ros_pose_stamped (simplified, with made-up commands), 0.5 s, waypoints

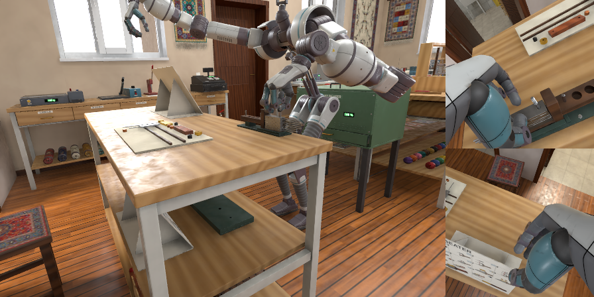R 853 -383 1299, -51 19 -84, 86 11 -50, 30, tips 21 33 153, 30 83 154, 6 83 154. L 576 553 895, 1 -11 -99, -99 -14 0, 9, tips 25 -36 134, 27 -76 136, 9 -55 78. Camera 1108 1272 1034, -39 -88 -29, -91 42 -4
right_pose: {position: {x: 0.8533, y: -0.3827, z: 1.2989}, orientation: {x: -0.659, y: -0.695, z: 0.112, w: 0.264}}
right_gripper: {position: 0.0296}
right_thumb: {thumb_x: 0.0214, thumb_y: 0.0329, thumb_z: 0.1530}
right_index: {index_x: 0.0301, index_y: 0.0826, index_z: 0.1543}
right_middle: {middle_x: 0.0063, middle_y: 0.0832, middle_z: 0.1544}
left_pose: {position: {x: 0.5765, y: 0.5534, z: 0.8953}, orientation: {x: 0.753, y: -0.656, z: 0.041, w: 0.037}}
left_gripper: {position: 0.0090}
left_thumb: {thumb_x: 0.0253, thumb_y: -0.0363, thumb_z: 0.1336}
left_index: {index_x: 0.0270, index_y: -0.0760, index_z: 0.1365}
left_middle: {middle_x: 0.0086, middle_y: -0.0554, middle_z: 0.0782}

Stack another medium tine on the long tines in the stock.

right_pose: {position: {x: 0.8534, y: -0.3829, z: 1.2989}, orientation: {x: -0.659, y: -0.695, z: 0.112, w: 0.264}}
right_gripper: {position: 0.0294}
right_thumb: {thumb_x: 0.0214, thumb_y: 0.0327, thumb_z: 0.1530}
right_index: {index_x: 0.0300, index_y: 0.0827, index_z: 0.1543}
right_middle: {middle_x: 0.0063, middle_y: 0.0833, middle_z: 0.1543}
left_gripper: {position: 0.0185}
left_thumb: {thumb_x: 0.0243, thumb_y: -0.0307, thumb_z: 0.1336}
left_index: {index_x: 0.0250, index_y: -0.0853, index_z: 0.1355}
left_middle: {middle_x: 0.0086, middle_y: -0.0539, middle_z: 0.0906}
